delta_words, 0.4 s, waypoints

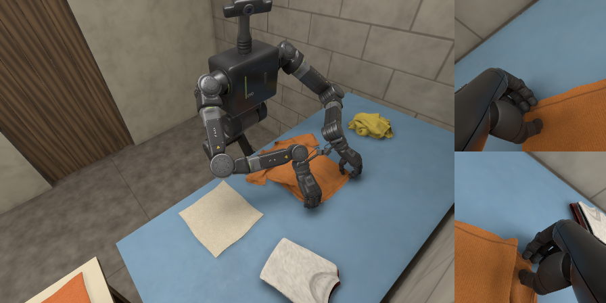R 269 895 607, 1 100 -4, 38 -4 -92, 15, tips 15 31 124, 21 61 125, 4 62 125, -12 63 122, -28 66 109. L 465 895 739, 3 100 -2, -80 4 60, 19, tips 15 -30 125, 21 -65 125, 4 -63 126, -13 -64 122, -28 -66 109. Base. Camera 1712, -6 69 72, 100 9 0

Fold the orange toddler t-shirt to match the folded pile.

R left 2 down 2 away 3 cw 1 close 14t500507500i500492500m500492500r500490500l500492500 L left 3 down 2 away 3 ccw 1 close 15t500493500i500508500m500510500r500510500l500508500 B500500500
